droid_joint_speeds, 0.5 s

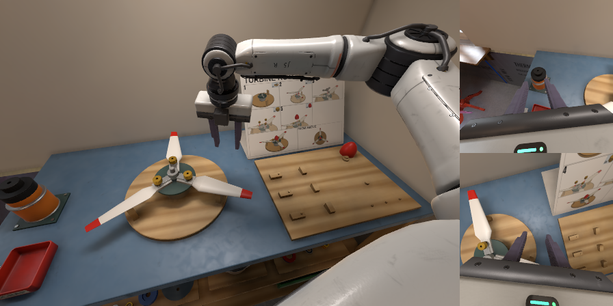R joints 106 41 -101 97 -92 88 93, 528 -235 145, 19 -14 -97, -62 -79 0, 50. L joints 96 69 -85 127 -125 77 68, 542 304 225, 74 9 -67, 12 -99 0, 43. Torso joints 375. Base. Head -28 42. Camera 144 -39 491, 66 -35 -67, -47 -88 0

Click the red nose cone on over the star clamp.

[0.13, 0.75, -0.16, 0.61, -0.41, -0.08, -0.23, 0.54, 0.00, 0.00, 0.00, 0.00, 0.00, 0.00, 0.00, 0.66, -0.002, 0.000, 0.000, 0.000, 0.00, 0.00]
